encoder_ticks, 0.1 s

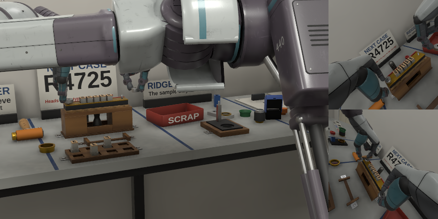R joints 134 12 -100 107 66 -57 61, 632 258 951, 1 1 -100, 71 70 1, 9, tips 21 36 153, 24 76 155, 9 55 79. L joints -18 85 51 124 64 -57 38, 621 477 933, 7 -1 -100, -100 -1 -7, 12, tips 22 -35 153, 23 -81 155, 8 -54 93. Torso joints 356. Base. Camera -849 399 1240, 96 -15 -24, -16 -99 -1
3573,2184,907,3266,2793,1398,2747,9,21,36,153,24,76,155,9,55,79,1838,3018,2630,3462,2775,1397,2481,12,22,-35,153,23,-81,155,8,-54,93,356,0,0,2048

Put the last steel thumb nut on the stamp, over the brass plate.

3564,2162,914,3209,2826,1424,2672,0,22,44,152,25,69,153,9,55,79,1838,3017,2631,3462,2776,1397,2481,12,22,-35,153,23,-81,155,9,-54,93,356,0,0,2048
